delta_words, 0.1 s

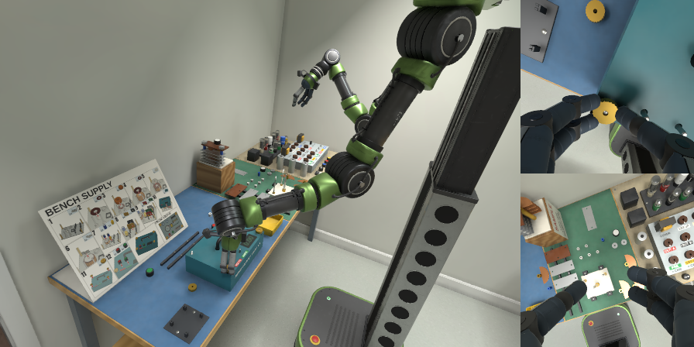R 210 313 1368, -32 93 20, 65 6 75, 42, tips 0 -30 145, 12 29 147, -12 29 146. L -33 659 647, -1 100 -3, 13 3 99, 15, tips 0 17 145, 12 -15 146, -12 -15 146. Base. Camera 1556, 4 46 89, 100 -9 0

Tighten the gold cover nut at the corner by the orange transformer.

R right 0 close 1t500500500i500500500m500500500 L right 2 tipaway 1 cw 37 close 15t500490497i500508497m500507498 B500500500
